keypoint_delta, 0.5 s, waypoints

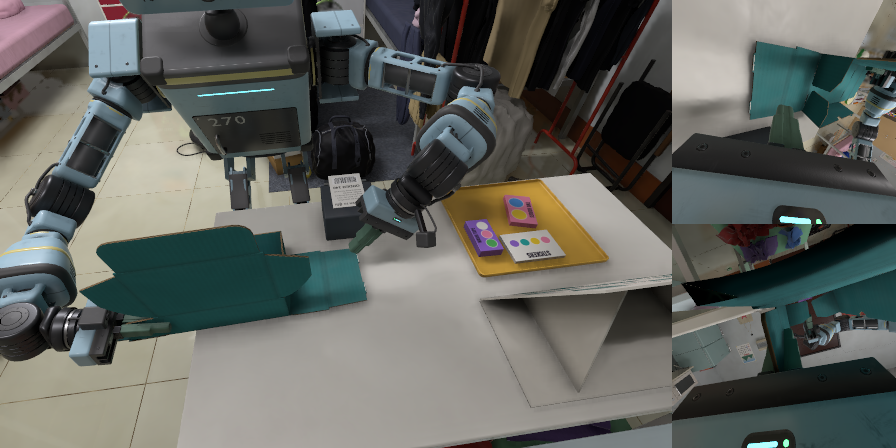R -315 541 286, 96 21 16, -15 -7 99, 3. L 26 497 419, -60 80 -7, -79 -60 -11, 0. Base. Camera 586, -2 72 69, 100 3 0

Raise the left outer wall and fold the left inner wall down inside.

R498502496503478507504477498 L542571505476476496479486496 B500500500
